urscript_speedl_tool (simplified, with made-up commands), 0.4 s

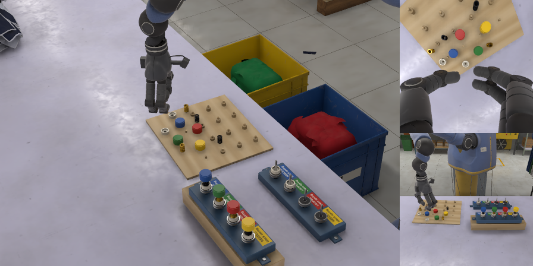R -152 1110 1531, 2 100 -1, -21 -1 -98, 25, tips 0 -24 159, 15 23 160, -15 23 161. Base. Camera 2124, -3 62 78, 100 4 0

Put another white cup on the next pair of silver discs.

speedl(in_tool([-0.001, -0.002, 0.121, -0.01, 0.00, 0.03]), a=5)
rq_move(214)
set_thumb([0.000, 0.000, 0.000])
set_index([0.000, 0.000, 0.000])
set_middle([0.000, 0.000, 0.000])
set_base([0.000, 0.000, 0.000])
